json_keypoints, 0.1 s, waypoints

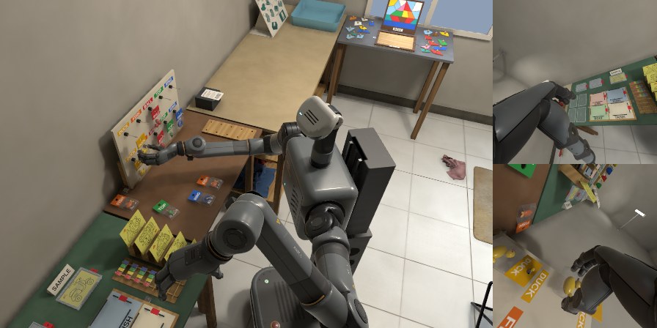R 657 -399 1011, 87 -49 0, 49 87 0, 54, tips 16 11 124, 27 81 125, 6 82 125, -16 81 121. L 466 387 1355, 0 0 -100, -100 0 0, 96, tips 17 13 122, 29 -106 123, 6 -107 125, -18 -107 121. Base. Camera 414 778 2098, -11 -69 -71, -99 15 1
{"right": {"points": [552.9, -339.7, 1010.3, 639.3, -430.7, 1010.7, 675.5, -366.7, 1010.9], "thumb": [15.9, 11.1, 123.7], "index": [26.6, 80.7, 124.9], "middle": [5.6, 81.6, 124.8], "ring": [-15.6, 80.9, 121.3]}, "left": {"points": [466.3, 386.6, 1475.2, 408.3, 386.6, 1355.2, 524.3, 386.7, 1355.2], "thumb": [16.8, 12.6, 122.0], "index": [29.1, -106.0, 123.5], "middle": [5.6, -106.9, 124.6], "ring": [-18.0, -107.0, 121.0]}, "base": [0.0, 0.0, 0.000]}

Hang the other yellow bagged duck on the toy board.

{"right": {"points": [573.5, -355.4, 1009.5, 663.2, -440.4, 1009.7, 692.2, -389.5, 1010.1], "thumb": [15.9, 19.2, 123.4], "index": [26.9, 78.1, 124.6], "middle": [5.6, 78.7, 123.9], "ring": [-15.6, 79.3, 121.2]}, "left": {"points": [467.1, 386.5, 1474.8, 409.1, 386.4, 1354.8, 525.1, 386.5, 1354.7]}, "base": [-0.1, 0.0, 0.000]}
